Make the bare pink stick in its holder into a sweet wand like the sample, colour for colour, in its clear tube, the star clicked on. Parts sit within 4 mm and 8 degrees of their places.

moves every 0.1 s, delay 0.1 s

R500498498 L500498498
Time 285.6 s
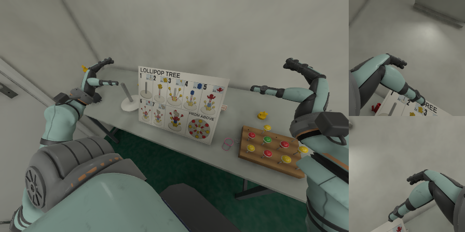C551 R553542310452506587584474548081t513490603i518589604m503590605e580608228 L441548345594499535532541414081t513510603i518411604m503411605e395595248 E542544

Rm500499500
Ri498500500m500484499
Ri496500500m500463488
R500499499i496500500m501452468
Ri497500500m502463463
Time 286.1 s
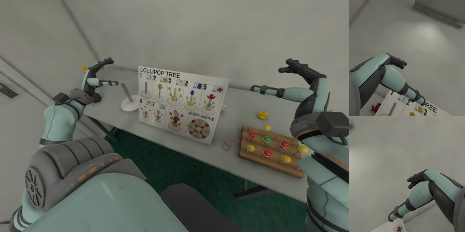C551 R553542310451506587584474548074t513490603i515589604m503563600e580608228 L441548344594499535532541414081t513510603i518411604m503411605e395595248 E542544

Rm501483472
hold
Rm500498494
Rm500500496
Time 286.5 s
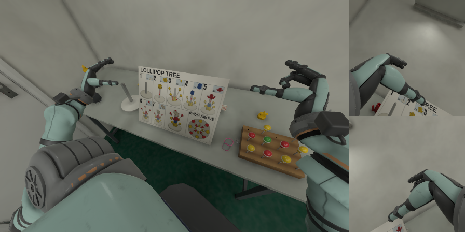C551 R553542311452506587584474548061t513490603i513589604m505537566e580608228 L441548344594499535532541414081t513510603i518411604m503411605e395595248 E542544

R501500499
R505505505497499500500
R512514513491497501500e518491497
R522524520486496503500e530484494
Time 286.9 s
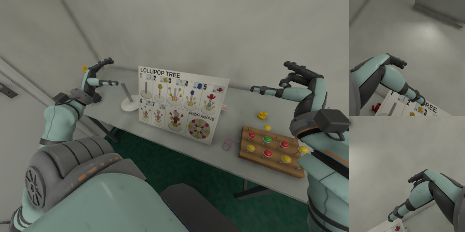C551 R554544313450509586583476550061t513489603i513589604m505537563e581607228 L441548344594499535532541414081t513510603i518411604m503411605e395595248 E542544

R537530524482497505500e537478491
R554529523479499509500e543470489
R571522516478501514500e547461485
R583511506478504516500e549451481
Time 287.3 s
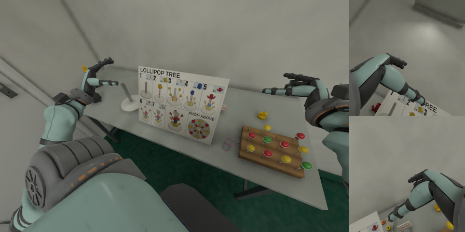C551 R573558323445527579582500557061t513489603i513589604m505537563e596598224 L441548344594499535532541414081t513510603i518411604m503411605e395595247 E542544

R584499496478504508500e548438477
R574494487478499491500e543427475
R565492478478495477500e533422472
R566488467478495473500e523424469 L499499499
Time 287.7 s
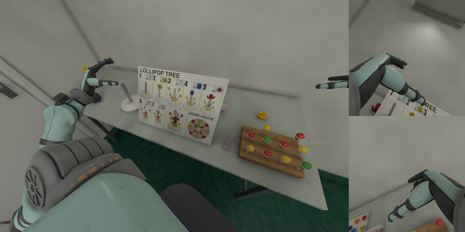C551 R607560321447552567584517552061t513489603i513589604m505537563e616572215 L441547344594500535532541414081t513510603i518411604m503411605e395595247 E542544

R569481457481497476500e513432466
R566476452485499482500e505444465
R558474452489501487500e500456469
R544477459493502491500e498470476
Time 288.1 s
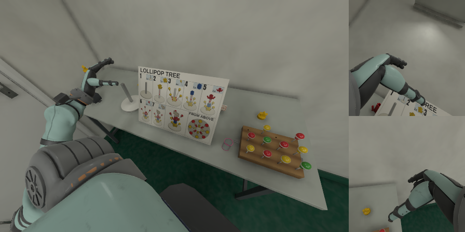C550 R637552303467581549585503553061t513489603i513589604m505537563e623543200 L441548345594499535532541414081t513510603i518411604m503411605e395595248 E542544

R528483471496502495500e497480482
R513491485498501497500
R503496496
hold
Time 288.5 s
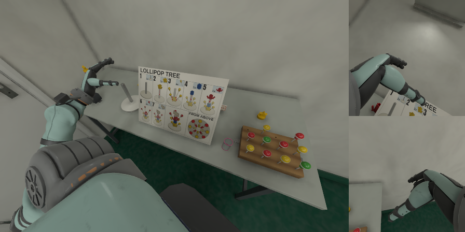C550 R648547292474585545586500551061t513489603i513589604m505537563e622533192 L441548345594499535532541414081t513510603i518411604m503411605e395595248 E542544

hold
hold
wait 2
R498497498
hold
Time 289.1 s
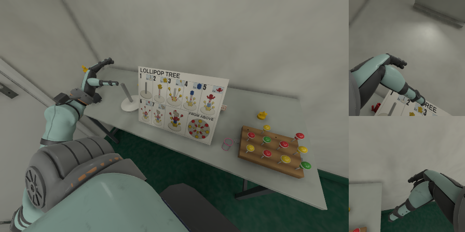C550 R648547292474585545586500551061t513489603i513589604m505537563e622533192 L441548345594499535532541414081t513510603i518411604m503411605e395595248 E542544

hold
hold
R499501499 L500501499
R500509500499500501500e503515504 L500507500e503510502
R501518501e506529506 L500515500e505519503
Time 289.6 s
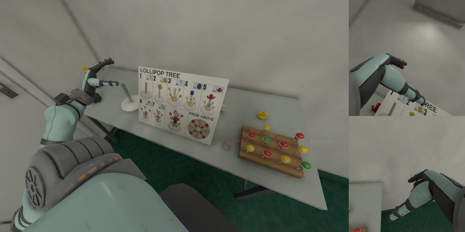C550 R648547292474585545586500551061t513489603i513589604m505537563e622533191 L441548345594499535532541414081t513510603i518411604m503411605e395596248 E542544

R501522501e507534505 L501520501e507525502
R500516500e506529502 L500518500500500500500e508524502
R498508497e505521500 L498511497e507519501
R497499496501500499500e502511499 L497502496
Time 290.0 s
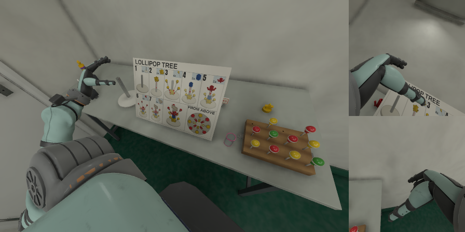C552 R644546289473586544586501551061t513489603i513589604m505537563e621536189 L437547341594500535532541414081t513510603i518411604m503411605e394595244 E542544

R497495497
L498498498
R499500499
hold
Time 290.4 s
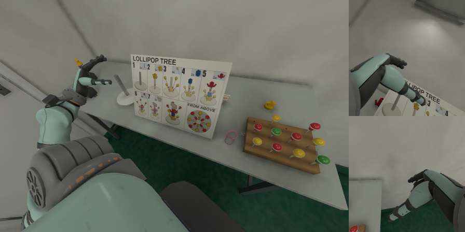C552 R643544288474585545586500551061t513489603i513589604m505537563e622536189 L436545339594500535532541415081t513510603i518411604m503411605e395595243 E542544

hold
B500499505
B501498512
B501498520
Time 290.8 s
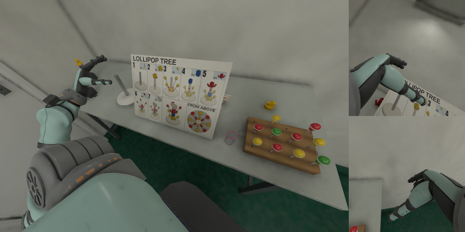C553 R643544288474586545586500551061t513489603i513589604m505537563e621536188 L436545339594500535532541414081t513510603i518411604m503411605e395595243 E542544

B501497528
B501495536
B502494543
B503494550
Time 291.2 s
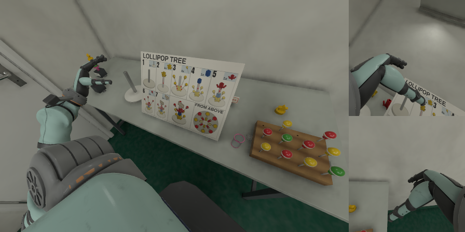C553 R643544288474586545586500551061t513489603i513589604m505537563e622536188 L436545339594500535532541414081t513510603i518411604m503411605e395595243 E542544

B503493556
B503493562
B503492567
B503491571
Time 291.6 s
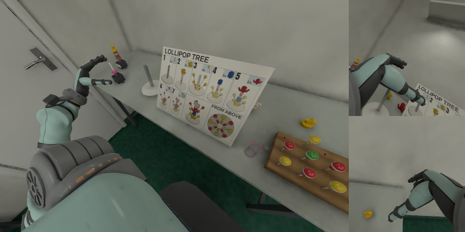C552 R643544288473586545586500551061t513489603i513589604m505537563e621536189 L436545339594500535532541414081t513510603i518411604m503411605e395595243 E542544

B503491575
B504491578
B504490580
B504489581
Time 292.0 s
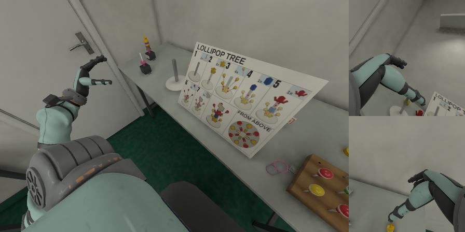C552 R643544288474586545586500551061t513489603i513589604m505537563e622536189 L436545339594500535532541415081t513510603i518411604m503411605e395595243 E542544

B504490582
B504490581
B504490580
B504490578
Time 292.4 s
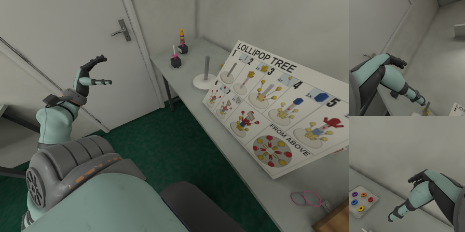C552 R643544288473586545586500551061t513489603i513589604m505537563e621536189 L436545339594500535532541414081t513510603i518411604m503411605e395595243 E542544

B504491575
B503491571
B503492567
B503493562
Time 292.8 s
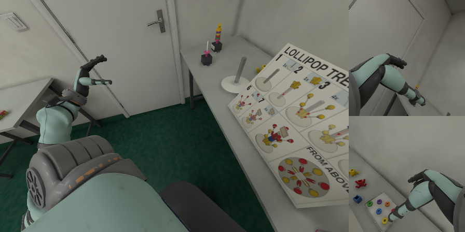C553 R643544288473586544586500551061t513489603i513589604m505537563e621536188 L436545339594500535532541414081t513510603i518411604m503411605e395595243 E542544

B503493557
B502493551
B502494545
B502496537
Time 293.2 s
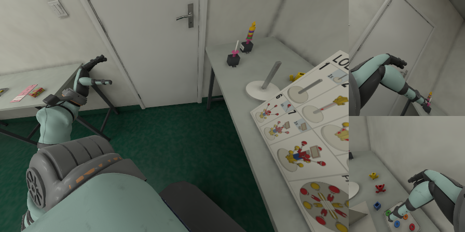C553 R643544288474586544586500551061t513489603i513589604m505537563e621536188 L436545339594500535532541414081t513510603i518411604m503411605e395595243 E542544

B501497529
B501497522
B501498514
hold
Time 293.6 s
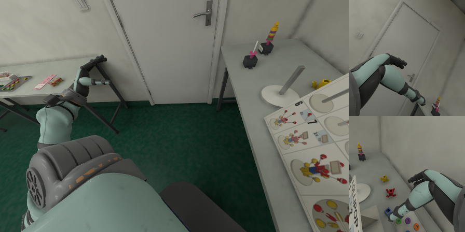C553 R643544288474586544586500551061t513489603i513589604m505537563e622536188 L436545339594500535532541414081t513510603i518411604m503411605e395595243 E542544

hold
hold
hold
hold
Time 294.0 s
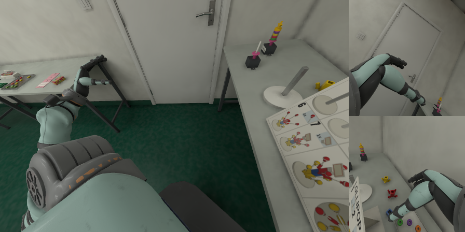C553 R643544288474586545586500551061t513489603i513589604m505537563e621536188 L436545339594500535532541414081t513510603i518411604m503411605e395595243 E542544

E499500
E486496
E461488
E428478
E397469
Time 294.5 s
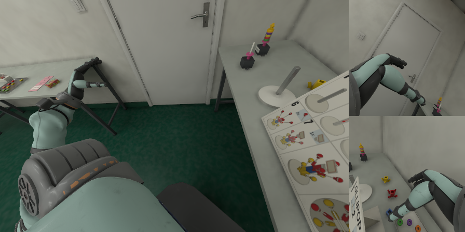C552 R640544295471586543583500556061t513489603i513589604m505537563e624536195 L430545335591500540537541416081t513510603i518411604m503411605e394595236 E539543

E372462
E358457
E357457
E367460
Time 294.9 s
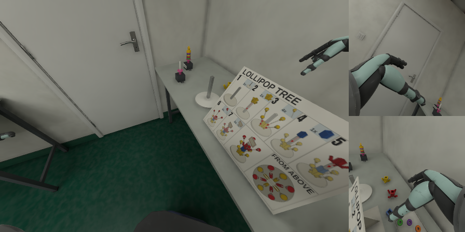C546 R592546351454586524546500589061t513489603i513589604m505537563e625538255 L389547285561500579572541444081t513510603i518411604m503411605e404597182 E510534

E389467
E420476
E454486
hold
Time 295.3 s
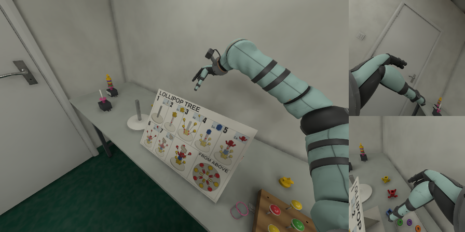C537 R521549377448586499497500600061t513489603i513589604m505537563e597541310 L375550221515500599590541486081t513510603i518411604m503411605e439600138 E480525

hold
hold
hold
hold
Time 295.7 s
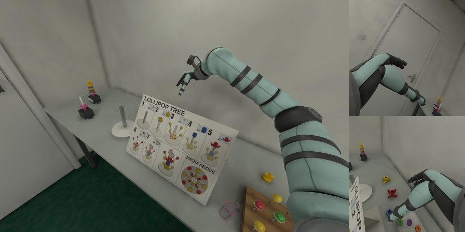C535 R510550378448586495490500599061t513489603i513589604m505537563e591542316 L376551212508500600591541493081t513510603i518411604m503411605e446601134 E476524

hold
R504506502t500504501i500497501
R508514505500499500500t500509501i500491501
R512522508t500511501i500489501
R514527510500499500500t500513500i500488500
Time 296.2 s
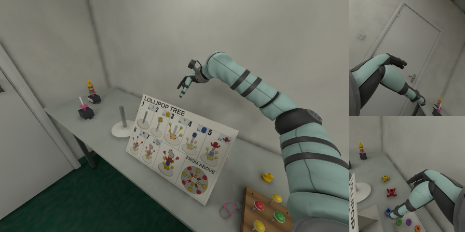C535 R512554380449586494489500599052t513495604i513583605m505537563e592543316 L376551212508500600591541493081t513510603i518411604m503411605e446601134 E476524

R515530510500498500500t500512500i500488500
R516533511500498500500t500505500i500498500
R516534511500498500500t500511500i500488500m501500498
R516536511t500503500i500498500m501500500
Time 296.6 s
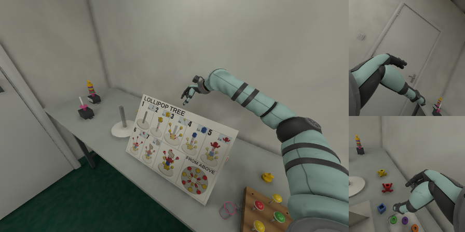C535 R519569385449586493487500599035t513507605i513572605m505537563e596549314 L376551212508500600591541493081t513510603i518411604m503411605e446601134 E476524

R514537509501499500500t500503500i500496500
R512537506501498500500t500510499i500490499m500500499
R510537502t501521496i502478495m500500497
R507536499500499500500t500499500i500501500m499500500
